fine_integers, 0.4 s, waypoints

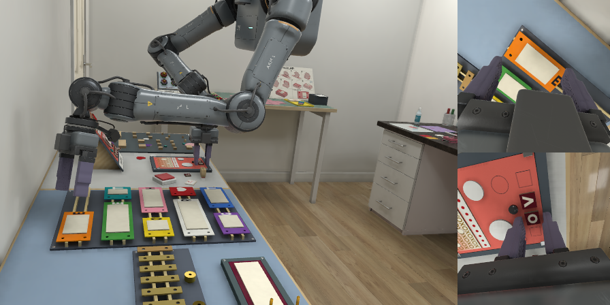R 178 -72 844, 0 0 -100, -100 0 0, 29. L 567 390 927, 13 30 -95, 45 -87 -21, 94. Base. Camera 475 1273 1276, -27 -92 -27, -96 25 10
17810,-7237,84363,-22201,22201,-34,2900,56660,38996,92665,-27924,-6340,-2852,9400,0,0,0

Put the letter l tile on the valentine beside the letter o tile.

18939,-5605,87166,-22392,21993,-23,2900,56650,39013,92654,-27923,-6341,-2853,9400,-19,-16,-1
